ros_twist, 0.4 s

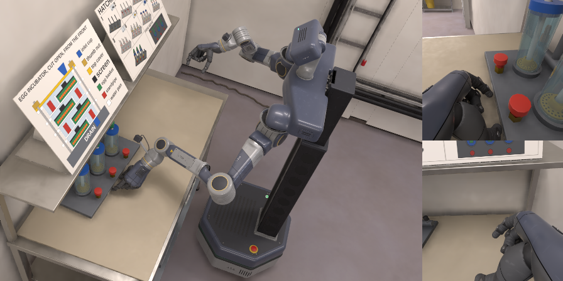R 471 -79 1114, 18 62 -77, 96 -27 1, 42, tips 15 7 125, 15 87 125, 6 43 74, -10 40 66, -22 39 59. L 589 461 880, 63 5 -77, 4 -100 -2, 27, tips 9 -24 122, 15 -87 126, 7 -44 71, -10 -41 62, -21 -40 56. Base. Camera 182 1396 2344, 6 -66 -75, -94 -28 17

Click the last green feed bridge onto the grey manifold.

right_twist: {linear: {x: 0.000, y: -0.002, z: 0.000}, angular: {x: 0.00, y: 0.00, z: 0.00}}
right_gripper: {position: 0.042}
right_thumb: {thumb_x: 0.000, thumb_y: 0.000, thumb_z: 0.000}
right_index: {index_x: 0.000, index_y: 0.000, index_z: 0.000}
right_middle: {middle_x: 0.000, middle_y: 0.000, middle_z: 0.000}
right_ring: {ring_x: 0.000, ring_y: 0.000, ring_z: 0.000}
right_little: {little_x: 0.000, little_y: 0.000, little_z: 0.000}
left_twist: {linear: {x: -0.130, y: 0.000, z: 0.056}, angular: {x: 0.00, y: 0.00, z: 0.00}}
left_gripper: {position: 0.057}
left_thumb: {thumb_x: 0.005, thumb_y: 0.016, thumb_z: 0.000}
left_index: {index_x: 0.001, index_y: -0.008, index_z: 0.000}
left_middle: {middle_x: 0.000, middle_y: 0.000, middle_z: 0.003}
left_ring: {ring_x: 0.000, ring_y: 0.003, ring_z: 0.005}
left_little: {little_x: 0.000, little_y: 0.000, little_z: 0.006}
cmd_vel: {linear: {x: 0.001, y: -0.001}, angular: {z: -0.002}}
